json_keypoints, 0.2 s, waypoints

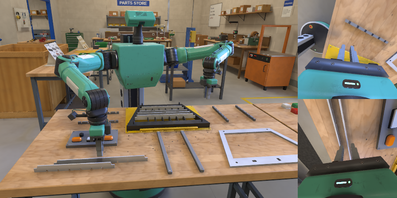R 765 -381 54, 0 0 -100, -97 24 0, 24. L 451 320 88, 0 0 -100, 100 0 0, 16. Base. Camera 1454 -451 509, -88 34 -34, 35 94 1
{"right": {"points": [764.5, -381.3, 173.9, 786.4, -386.7, 54.0, 743.7, -376.1, 53.8]}, "left": {"points": [450.4, 319.6, 208.5, 468.5, 319.7, 88.5, 432.5, 319.8, 88.5]}, "base": [0.0, 0.0, 0.000]}

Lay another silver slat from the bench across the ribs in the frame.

{"right": {"points": [763.9, -379.9, 173.9, 785.8, -385.3, 54.0, 743.1, -374.7, 53.8]}, "left": {"points": [450.3, 319.5, 208.5, 468.4, 319.7, 88.5, 432.4, 319.8, 88.5]}}
